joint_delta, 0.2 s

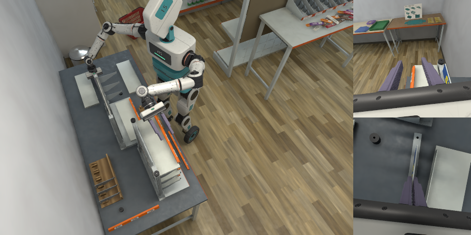R joints 70 69 -107 69 -58 51 -89, 441 -465 41, 11 33 -94, 95 -31 0, 4. L joints 126 35 -118 73 -122 107 96, 589 483 554, 21 86 -47, 97 -24 0, 54. Torso joints 402. Base. Camera 1017 956 1709, -40 -37 -84, -67 74 -1

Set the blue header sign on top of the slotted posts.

R556533490545471531537496 L501500500500500500499500 B500500500
